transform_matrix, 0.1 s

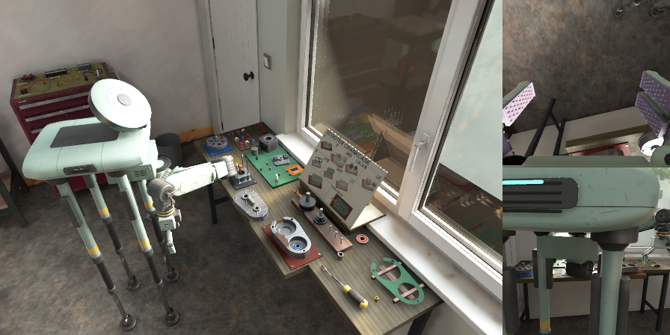R 296 -400 199, 0 0 -100, 0 100 0, 120. Base. Camera 495 -1347 1209, 10 79 -60, 99 -16 -4
matrix: -1.000 0.001 -0.001 0.296 0.001 1.000 0.000 -0.400 0.001 0.000 -1.000 0.199; gripper: 0.120
base: 0.000 0.000 0.000

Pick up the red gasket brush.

stay
